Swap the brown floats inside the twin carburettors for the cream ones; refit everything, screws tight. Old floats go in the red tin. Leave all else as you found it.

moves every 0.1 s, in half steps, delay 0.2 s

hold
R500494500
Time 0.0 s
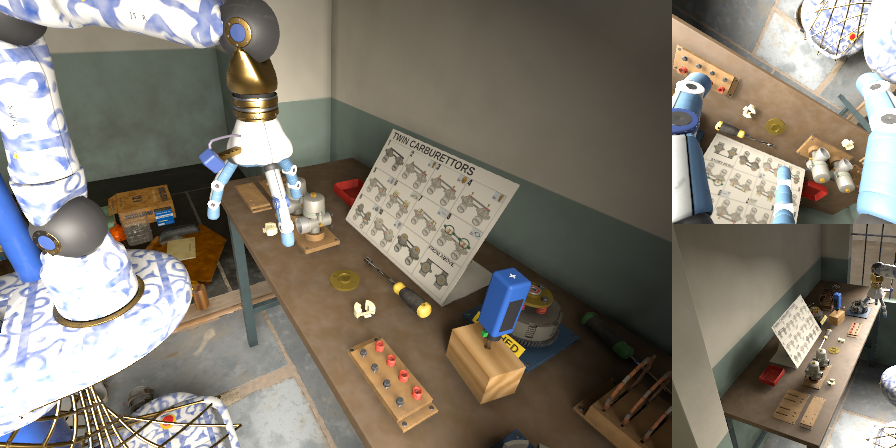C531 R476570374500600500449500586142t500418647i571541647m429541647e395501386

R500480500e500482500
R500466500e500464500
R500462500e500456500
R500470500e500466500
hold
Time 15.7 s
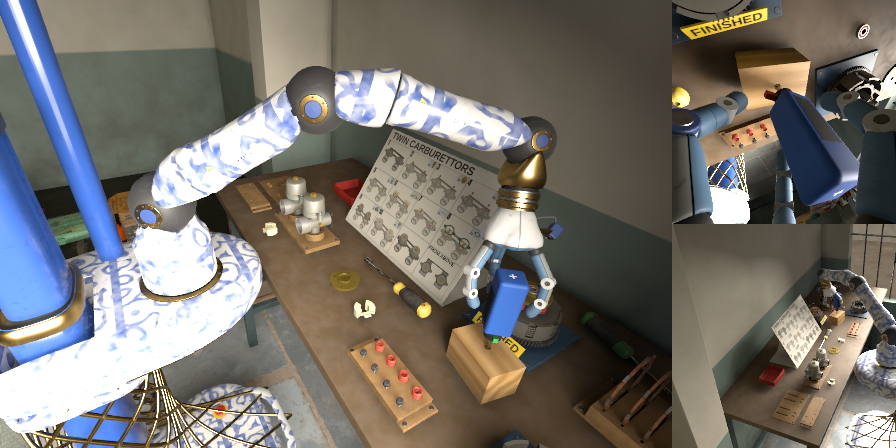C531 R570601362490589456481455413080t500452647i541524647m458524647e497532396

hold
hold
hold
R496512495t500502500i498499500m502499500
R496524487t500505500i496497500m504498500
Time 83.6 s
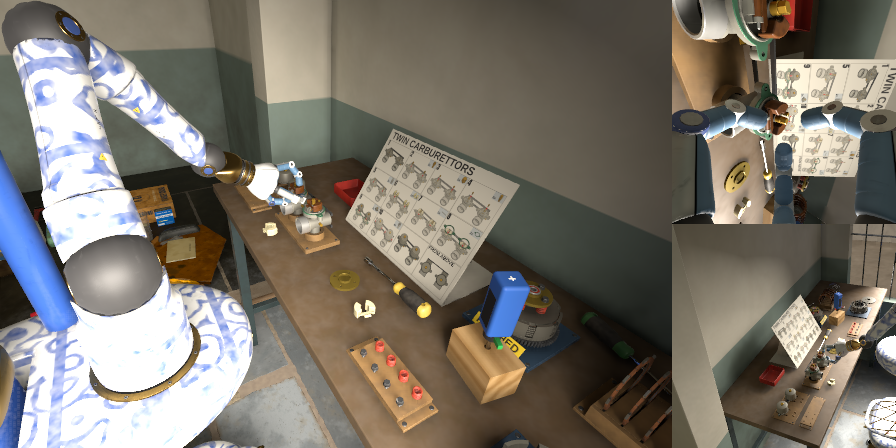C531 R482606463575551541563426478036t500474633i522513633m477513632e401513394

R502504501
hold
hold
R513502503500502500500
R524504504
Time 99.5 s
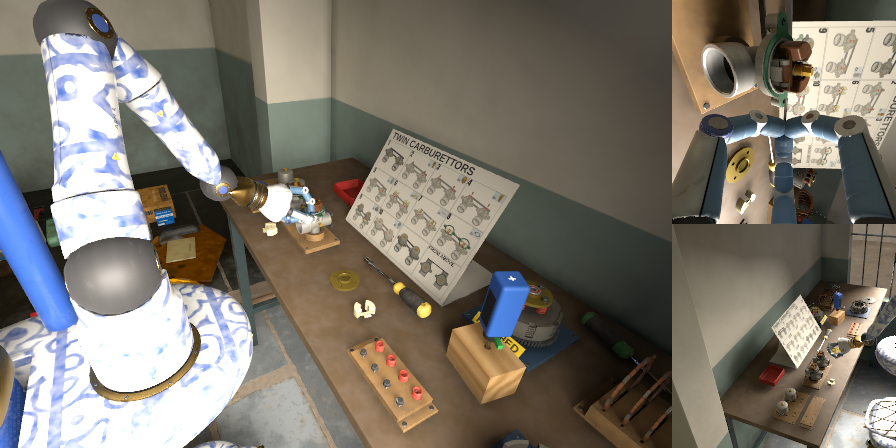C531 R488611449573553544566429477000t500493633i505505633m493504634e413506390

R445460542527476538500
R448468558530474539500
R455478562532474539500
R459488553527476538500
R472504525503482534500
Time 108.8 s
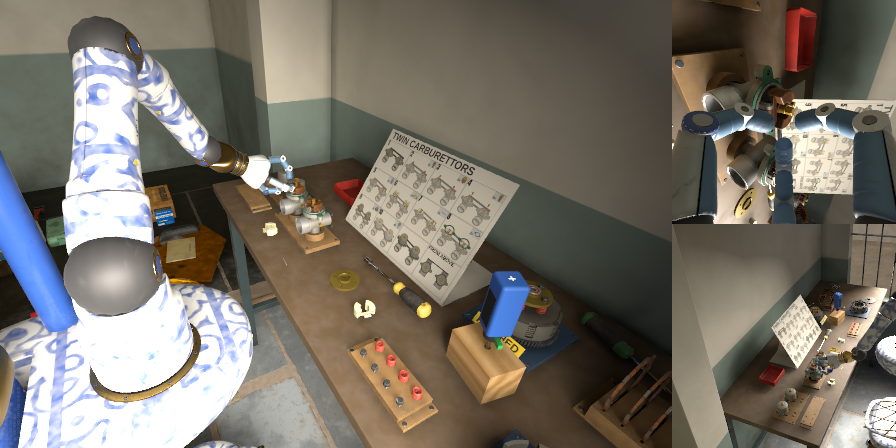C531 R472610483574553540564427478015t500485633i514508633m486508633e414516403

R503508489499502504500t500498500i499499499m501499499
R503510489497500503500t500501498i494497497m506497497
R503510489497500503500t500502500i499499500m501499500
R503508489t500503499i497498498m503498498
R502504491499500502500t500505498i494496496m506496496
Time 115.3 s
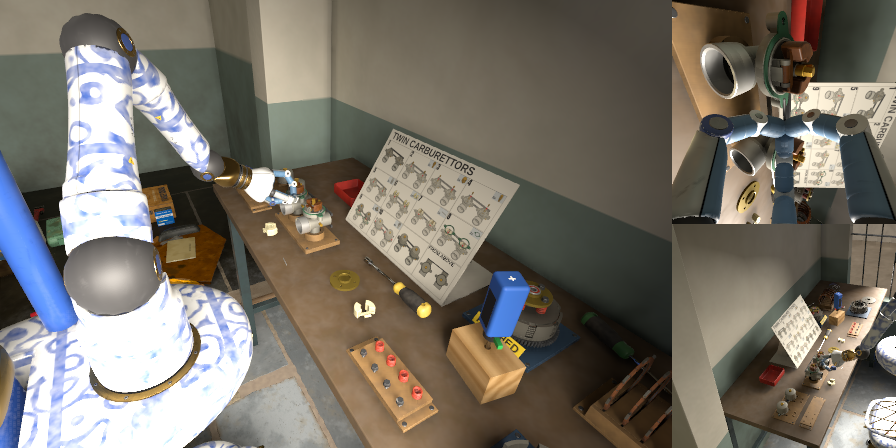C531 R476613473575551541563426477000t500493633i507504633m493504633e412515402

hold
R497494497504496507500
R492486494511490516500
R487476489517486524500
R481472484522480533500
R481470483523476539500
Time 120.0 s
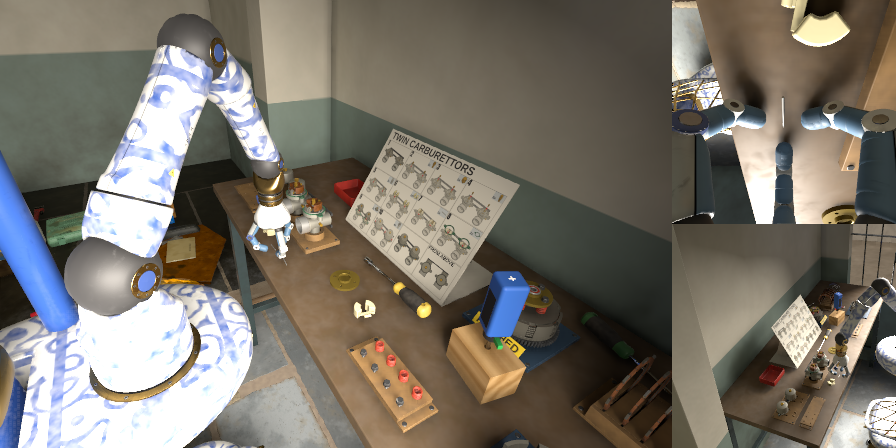C531 R464642449500600500600500497035t500474632i522513632m478513632e448515401

Ri500500501m499500500
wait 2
R500492500
R500482500
R499468498
R499454498
R500440500
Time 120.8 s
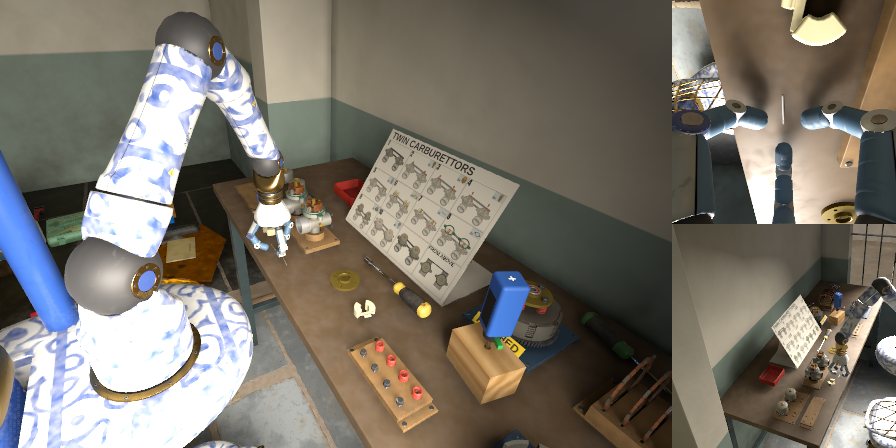C531 R464639449500600500600500497036t500474633i523513633m477513632e447513398

R500428500
R500422500
R499422498
R500434500
R500454500
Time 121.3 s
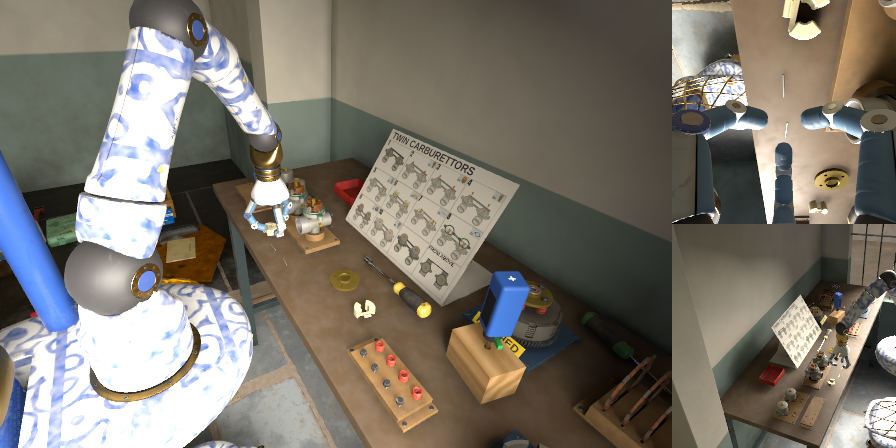C531 R464621449501600500600499497036t500474633i523513633m477513632e444504388

R500474500
R500488500
hold
hold
hold
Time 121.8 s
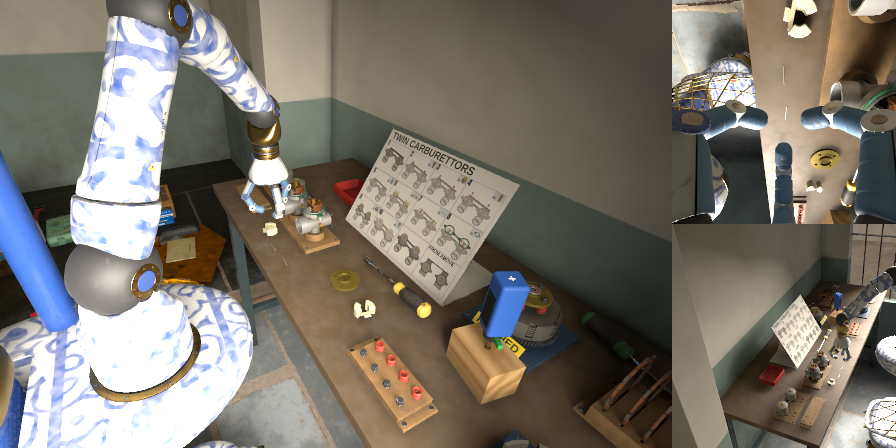C531 R464612449500600500600500497036t500474633i523513633m477513632e442502384

B500502500
B500508500
B501516500
B501524500
B501531500
B502537500
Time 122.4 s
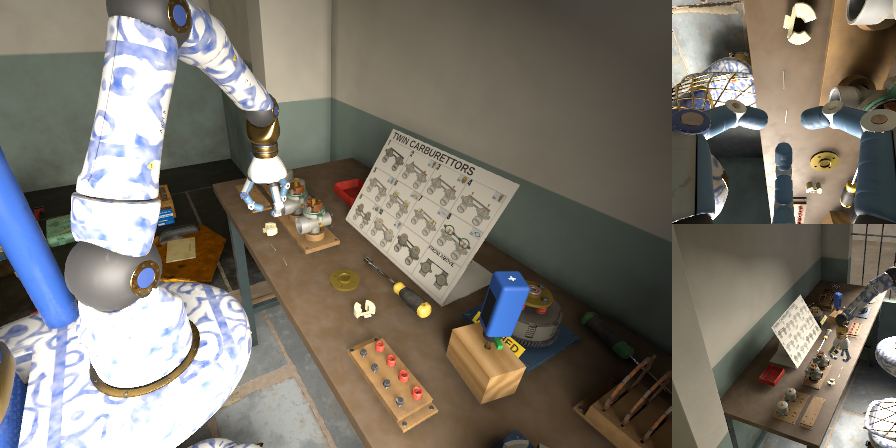C531 R461612453500600500600500497036t500474633i523513633m477513632e440503390

B502542500
B502545500
B502547500
B502547500
B502545500
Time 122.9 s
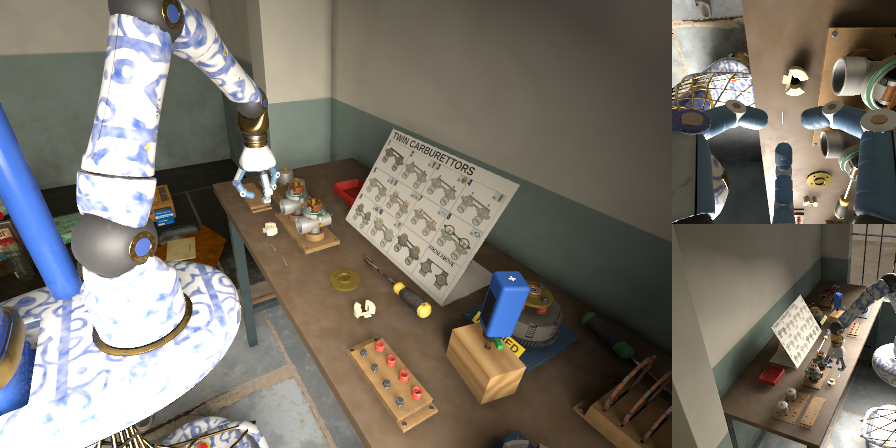C531 R451612472500600500600500497036t500474633i523513633m477513632e429503411

B502542501
B501538501
R500500500 B501532500
B501525500
B501517500
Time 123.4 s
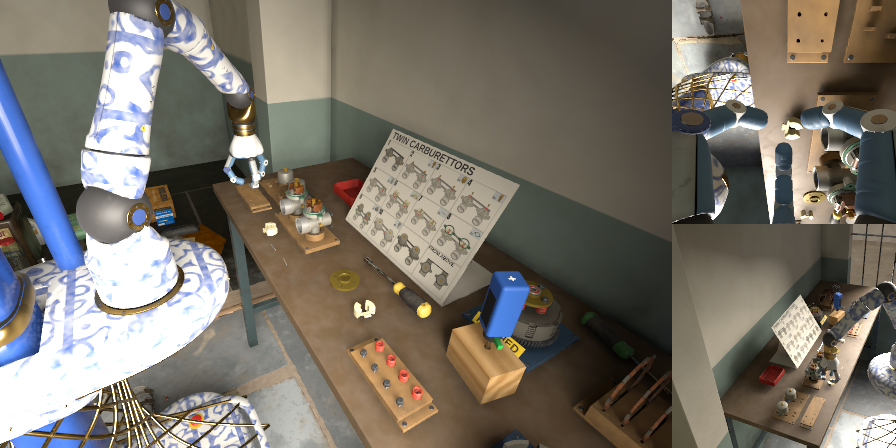C531 R440612493500600500600500497036t500474633i523513633m477513632e418503430

B500508500
hold
hold
hold
hold
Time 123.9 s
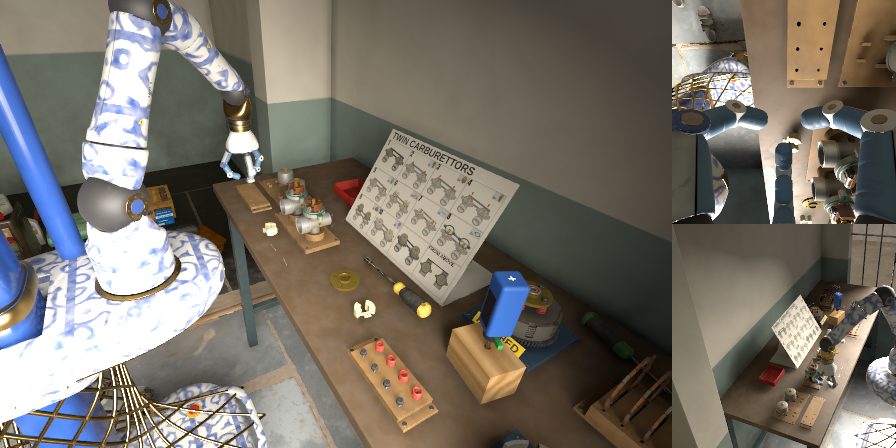C531 R437612498500600500600500497036t500474633i523513633m477513632e416503434

hold
R501498498
R507494490500496500500
R516486477500490500500
R529476461500484500500
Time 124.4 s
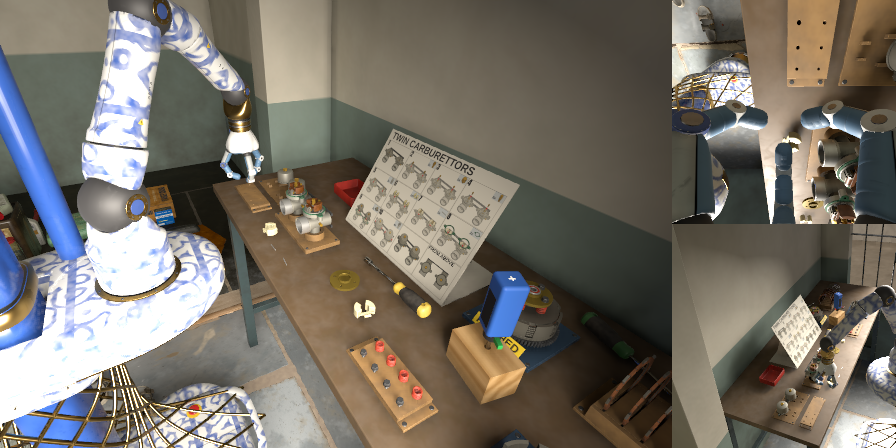C531 R437612498500600500600500498036t500474633i523513633m477513632e416502433

R538470450500478500500
R555466443500470500500
R570464445498464501500
R585472468498464501500
R592484493498466501500
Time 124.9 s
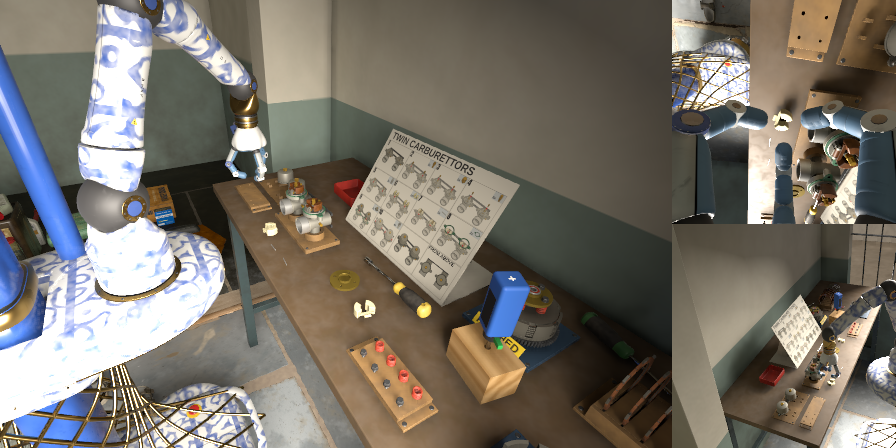C531 R448605486500600501598500519036t500474633i523513633m477513632e418498422

R583494508498470499500
R568498512499478498500
R547498512500484500500
R529500508500490500500
R513500503
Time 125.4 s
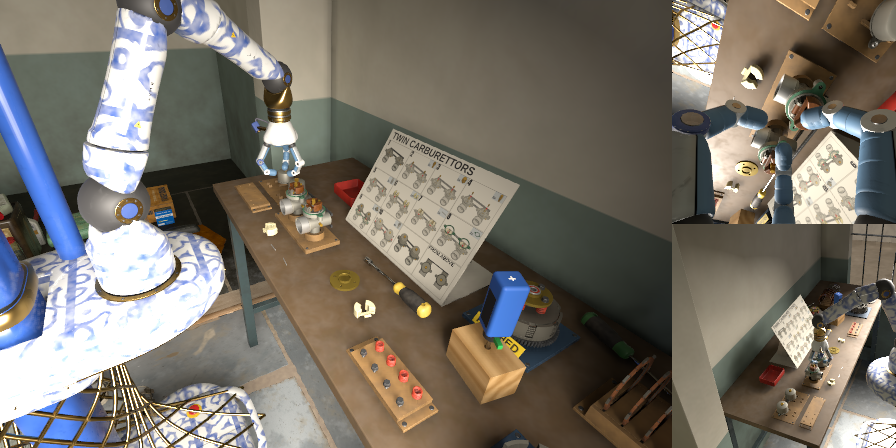C531 R469601485500600500589500545036t500474633i523513633m477513632e427502427

hold
R500500500
hold
Rt500499500
Rt500493506i506503506m494504506
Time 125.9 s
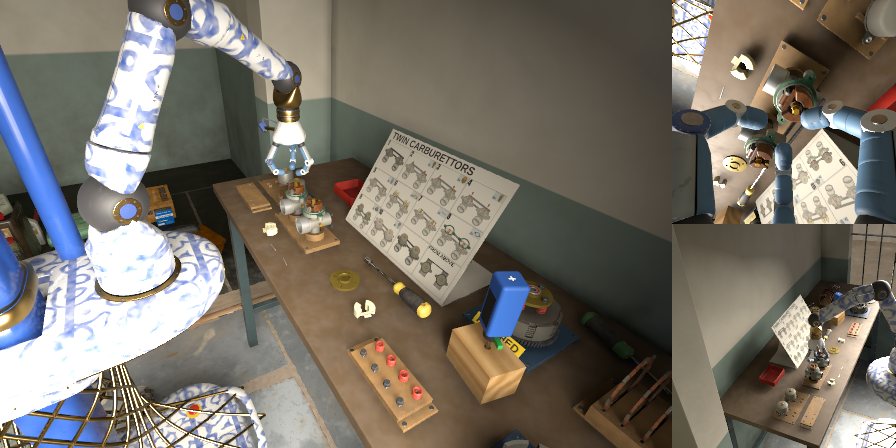C531 R472602486500600500588500547036t500474633i523513633m477513632e428502427

Rt500476514i521512514m480512514
Rt500460515i533519515m467519515
Rt500454507i537522508m463521508
Rt500468499i528516500m473516501
Rt500484497i517510497m483510497
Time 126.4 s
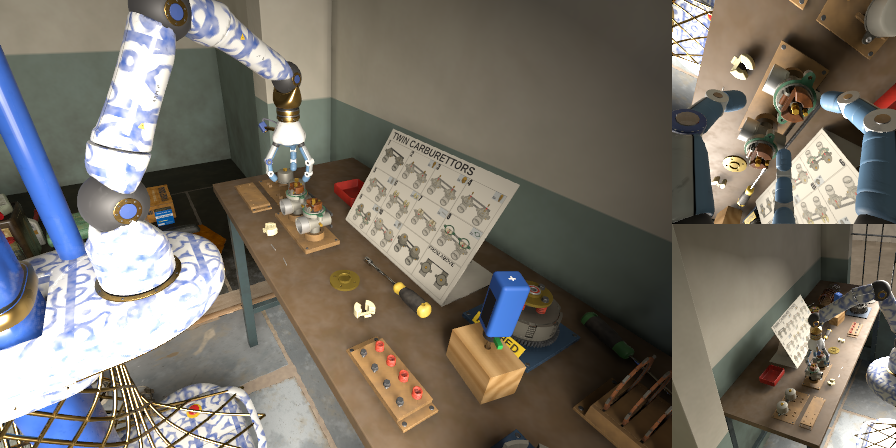C531 R472602486500600500588500547111t500434649i554531649m446531649e428502427

Rm492505498
Rt500498500
hold
hold
R500512500t500508500i496497500m505497500
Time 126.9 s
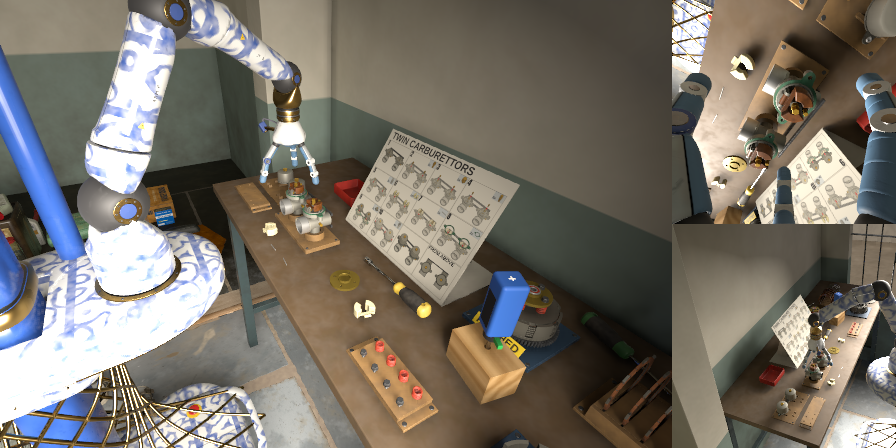C531 R472602486500600500588500547142t500418647i571541647m429541646e428502427

R499526502t500512500i491495500m510494500
R499534502500498500500t500511500i490494500m510494500
R499536502t500508500i490495500m510494500
R498532501t500506500i490495500m510494500
R498526501t500505500i490494500m510494500
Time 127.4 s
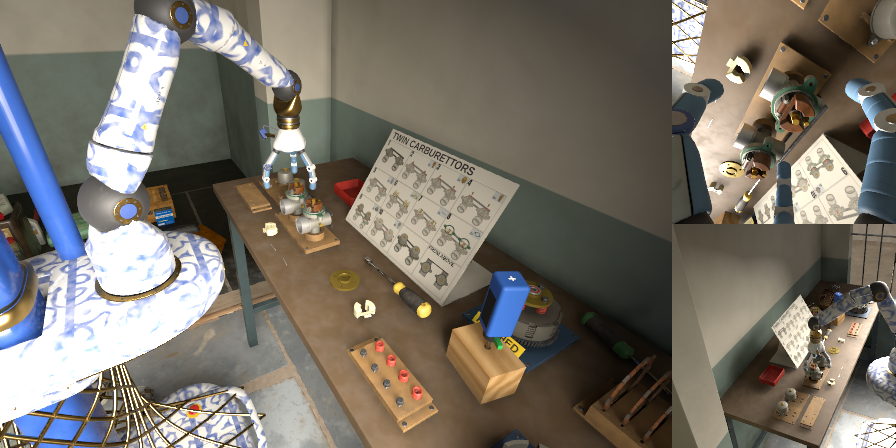C531 R472608486500600500588500548122t500431647i560535647m440534647e430504430

R498514501t500505500i491494500m510494500
Rt500506500i491494500m510494500
R500500500t500507500i490494500m510494500
Rt500508500i490494500m510494500
Rt500509500i491495500m504498500
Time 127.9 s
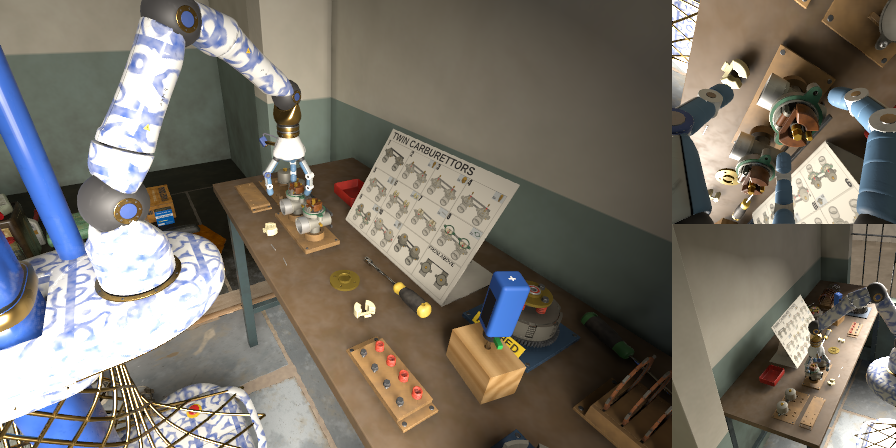C531 R471612486500600500588500548092t500441647i545526647m456525647e431505431

Rt500509500i496498500m504498500
Rt500509500i497498500m503498500
Rt500509500
Rt500508498i486492497m513492497
Rt500502500i497499500m502499500
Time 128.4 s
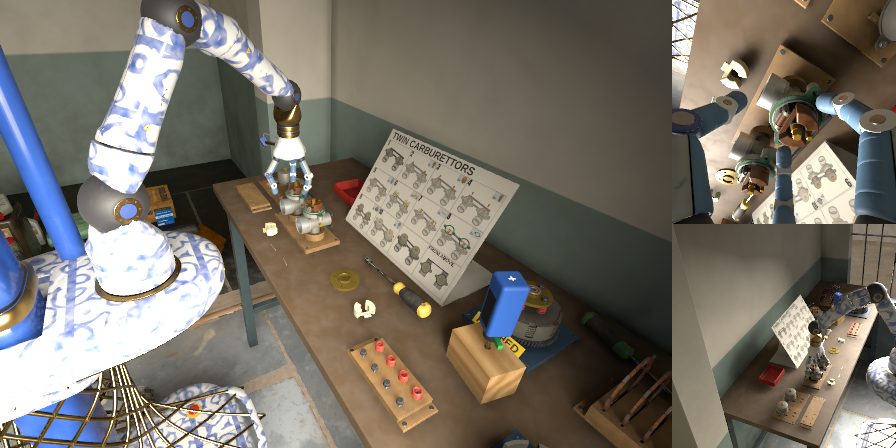C531 R472612486500600500588500548072t500455647i537521647m463521647e431505431

Rt500505500i496498500m504498500
Rt500509500i497498501m503499501
Rt500507500i496498500m504498500
Rt500505500i497498500m504498500
Rt500501499i497499499m502499499
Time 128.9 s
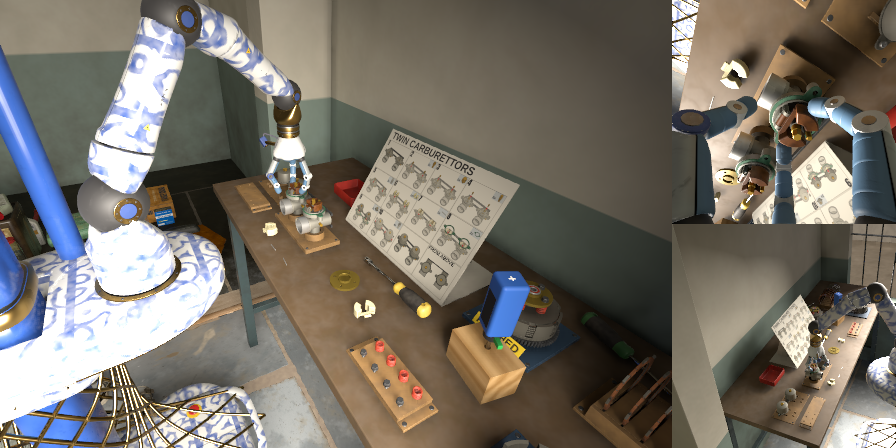C531 R472612486500600500588500548053t500465647i529517647m470517647e431505431

Rt500504499i493496498m506496498
Rt500505498i491495497m508495497
Rt500504499m508496498
hold
hold
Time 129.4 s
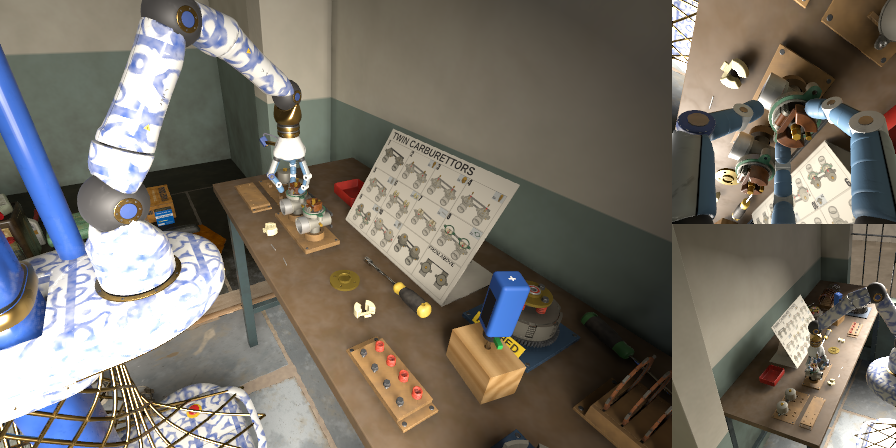C531 R472612486500600500588500548047t500470645i528516646m471515646e431505431

hold
R498498499500498500500
R498488499502496499500
R499478498501492498500
R499466498501490498500
R501460502501486498500
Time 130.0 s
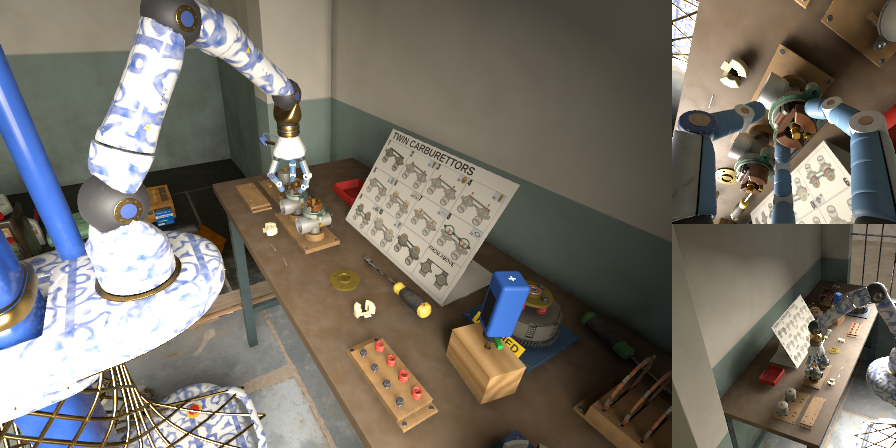C531 R472610486500600500587499550046t500471645i528514646m471514646e430504430

R506458515503482497500
R515460533503476497500
R529472560503472495500
R543484581504468493500
R553492593506464492500
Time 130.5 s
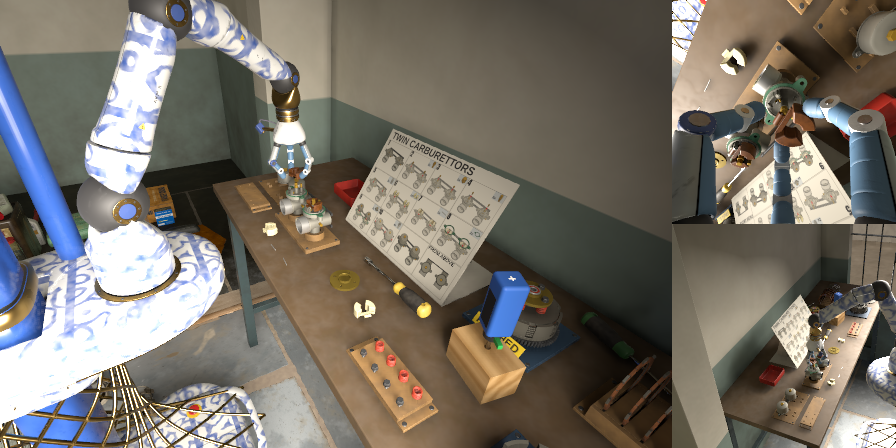C531 R474600491503600503577496564045t500471645i528513646m471514646e430504430

R559498594506460490500
R569516585505458488500
R577534574505456488500
R585550557505458488500
R588562546504460486500
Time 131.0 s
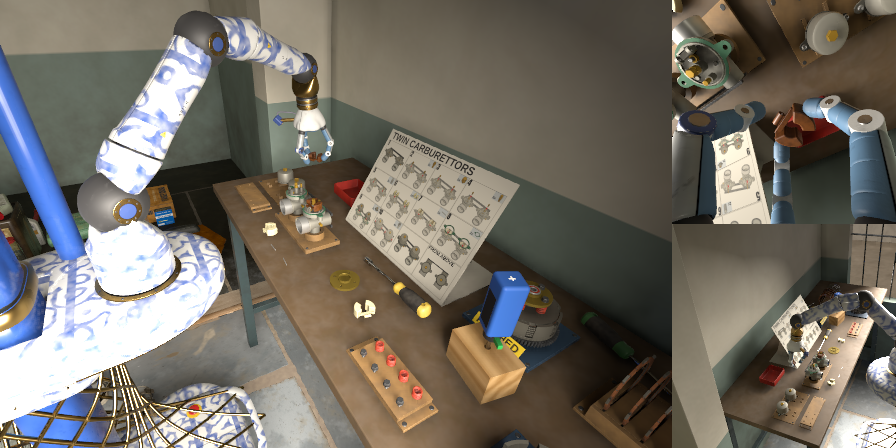C531 R490601515509599509548488587045t500471645i528513646m471514646e443521445

R583566537504462486500
R577564530505464488500
R567554523503470489500
R553544518502478491500
R535530513502486493500
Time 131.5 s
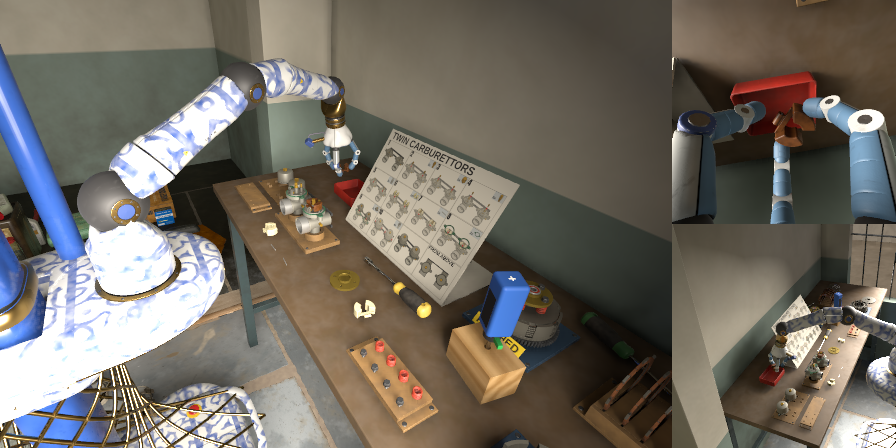C531 R512617526514598515513483598045t500471645i528513646m471514646e455544453

R521518507503492495500
R509506504
hold
hold
hold
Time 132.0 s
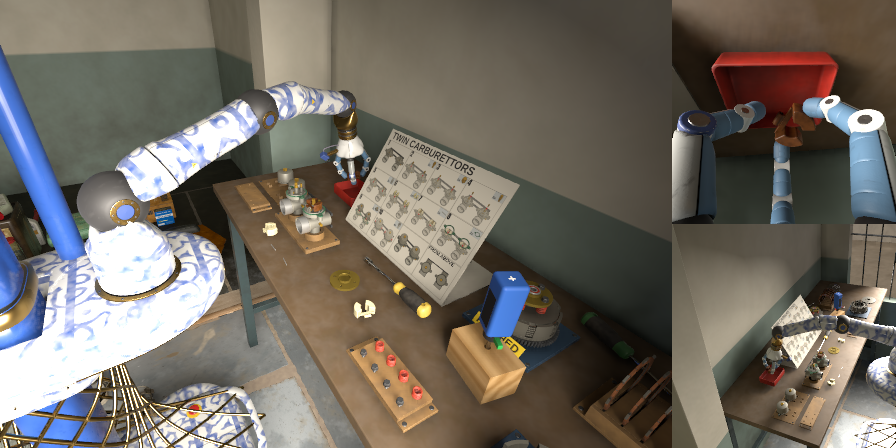C531 R519623529516597518503482598045t500471645i528513646m471514646e458551455

hold
R500500500500498500500
R501502502498490499500
R499506504497482497500
R498510507496476495500
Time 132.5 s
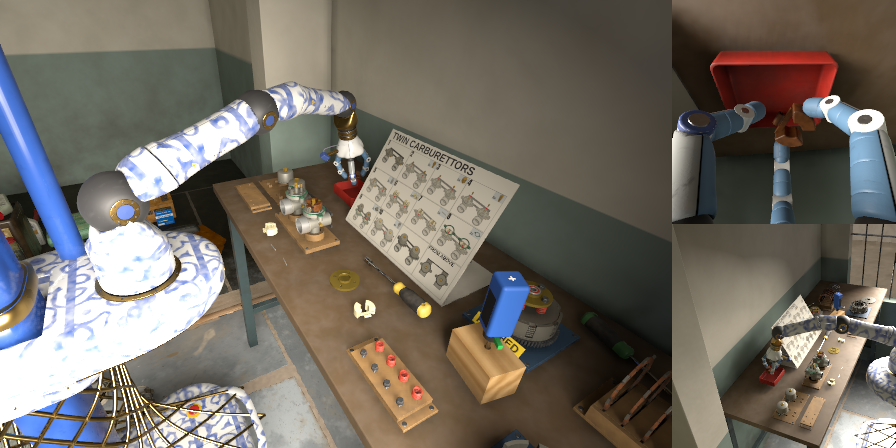C531 R519623529516597518499482598045t500471645i528513646m471514646e458552455

R498516507495472495500
R500520506495476495500
R502524506497486497500
R501528504
R503530503
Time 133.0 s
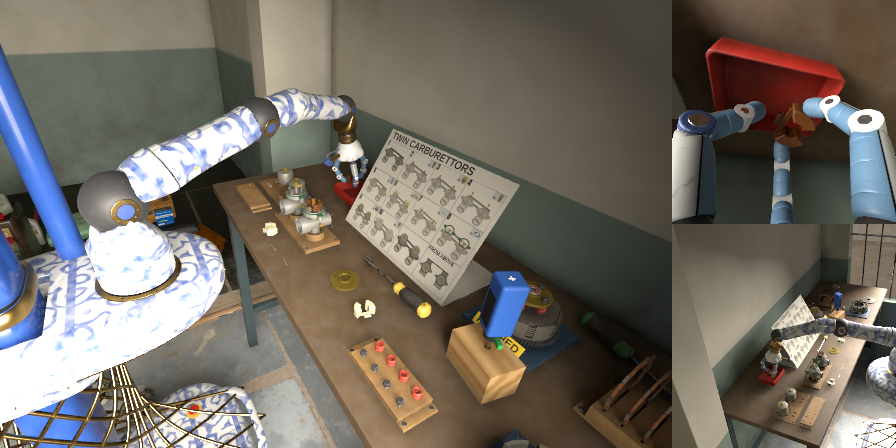C531 R519628531516597517479486597045t500471645i528513646m471514646e458557457

R503530503
R503524503
R501514502
hold
hold
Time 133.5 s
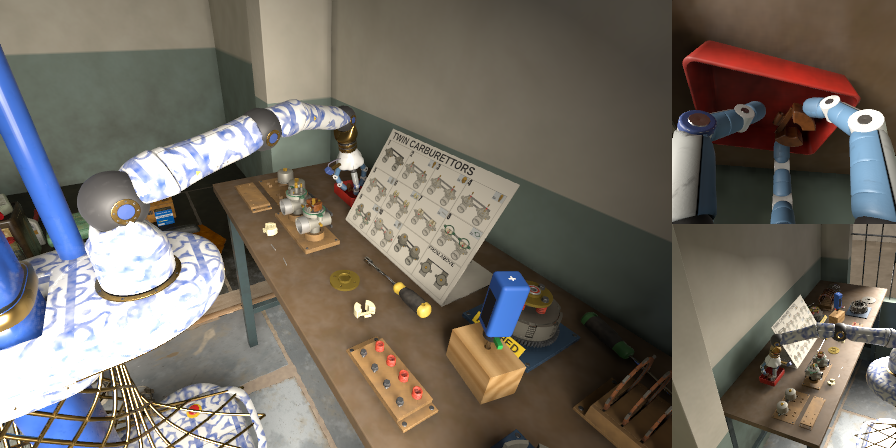C531 R519635532516597517479486597045t500471645i528513646m471514646e458562458

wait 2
R500498500t500497501i496501499m504501499
R500496500t500491501i503504500m497504500
Rt500488502i508507501m493507501
Ri508507501m493507501
hold
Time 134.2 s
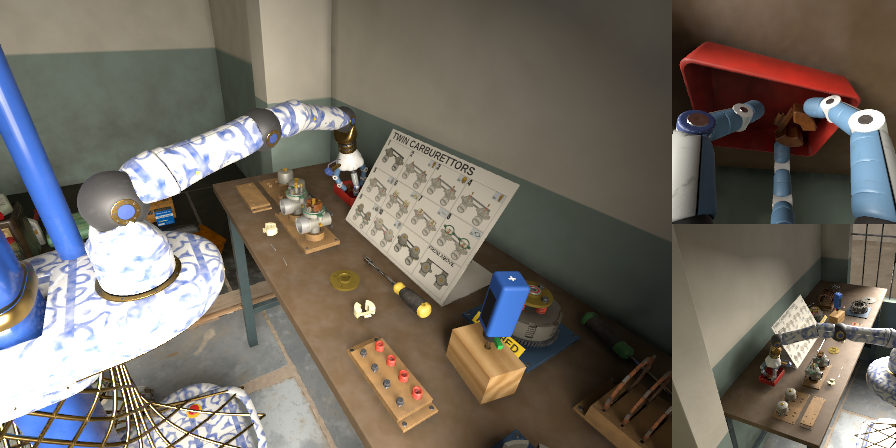C531 R519634532517597517479486597053t500465646i530516646m470516646e458562458

Rt500498500i503502500
Rm496501500
Ri503500500m495501500
R499496498
R499490498i504501500m495501500
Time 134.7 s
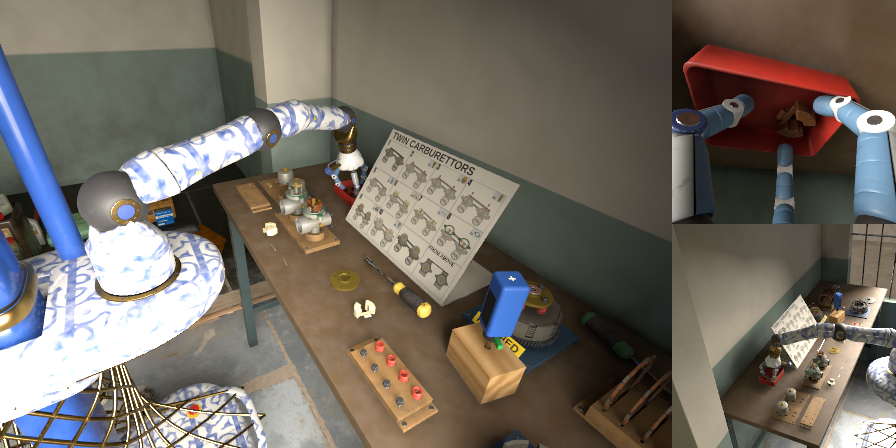C531 R519634532517597517479486597065t500458647i534521647m466521646e458562458

R497478497m495501500
R494466493i501500500m499500500
R494454493m501499500
R493448490501502502500i499499500m502499500
R477446475502516506500
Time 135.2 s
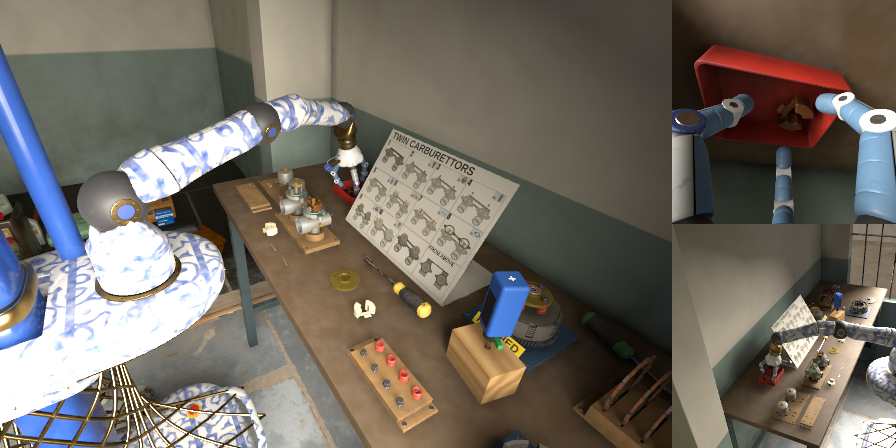C531 R518629531517597517479486597070t500458647i538521647m462522646e458555456

R459446456501530510500i499500500
R443440437499540513500
R435436429497546513500
R432436421497550513500
R433440417498552515500
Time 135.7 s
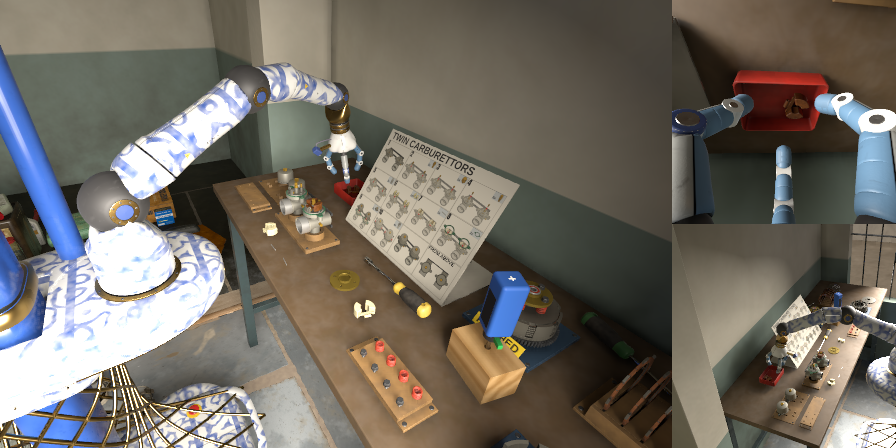C531 R508613520514598515503485599068t500458647i537521647m463521646e451529446

R439448409496554516500
R445460401496556516500
R456474394496554514500
R466488387493552512500
R475502387493550512500
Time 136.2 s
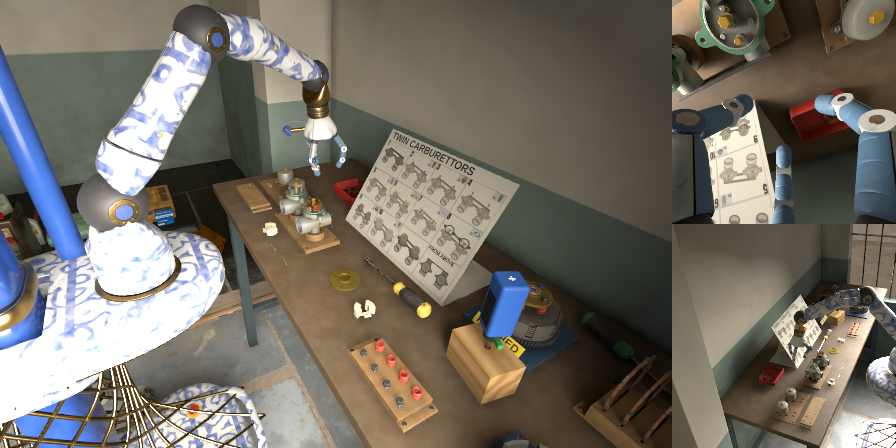C531 R492600495508599508552489585068t500458647i537521647m463521646e437507429

R481510389493548510500
R488510404494540508500
R492508425495532505500
R496506449495522504500
R498504469497514503500
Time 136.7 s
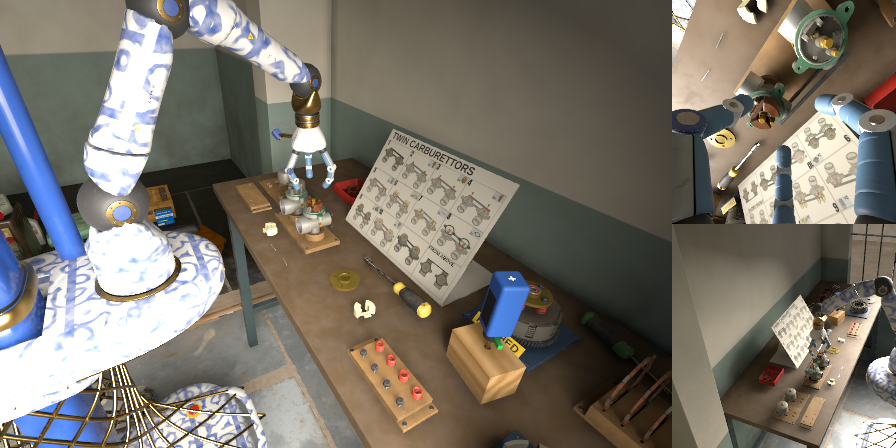C531 R486601467502600502583497556068t500458647i537521647m463521646e430500418

R500502484
hold
hold
hold
R500514500
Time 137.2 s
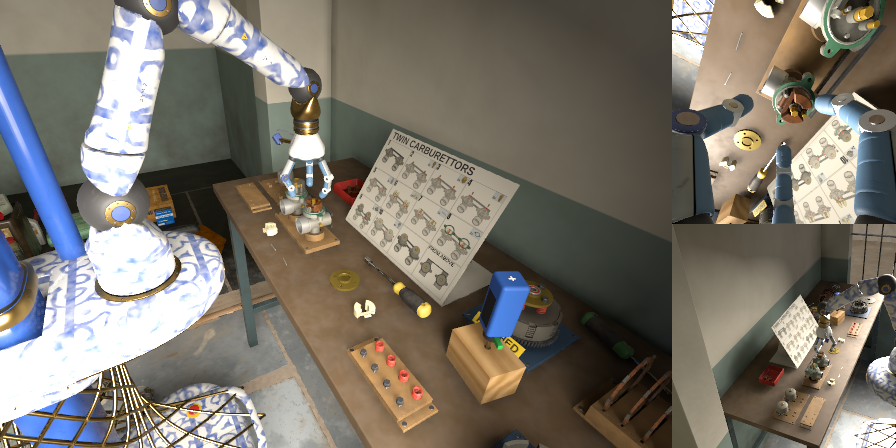C531 R486601461500600500588500548068t500458647i537521647m463521646e429499416

R500528500
R501536502
R498536501
R498532501
R500526500
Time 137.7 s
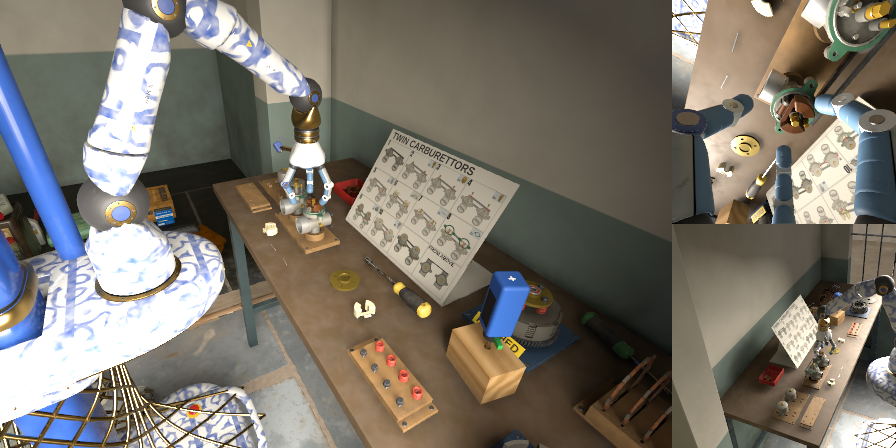C531 R485609461500600500588500548068t500458647i537521647m463521646e432501418

R500516500
hold
hold
hold
Rt500506500i495497500m505498500
Rt500511500i491494500m509495500
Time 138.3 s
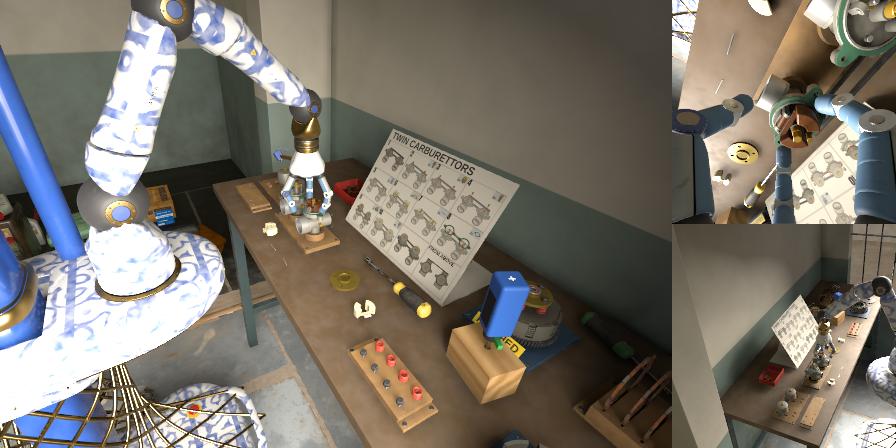C531 R485612461500600500588500548068t500458647i537521647m463521646e433502420

Rt500504499i495497499m505497499
Rt500502500i499499500m501499500
Rt500503500i497498500m503498500
Rt500504499i496498499
Rt500507498i492495498m508496498
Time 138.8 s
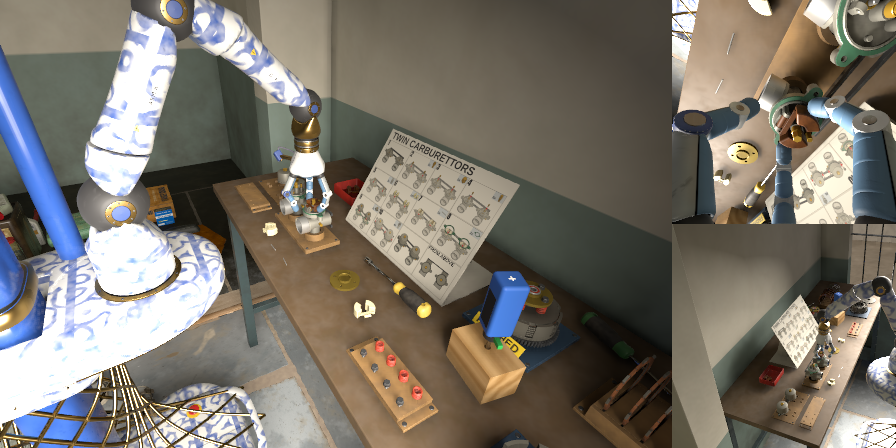C531 R485612461500600500588500548054t500466647i530517646m469517646e433502420

Ri492495497m508496497
R499494498500502500500t500505499i491495498m509496498
R499482498500506500500m508496498
R498470499502510499500
R498458501503512497500t500495502i498502501m501502501
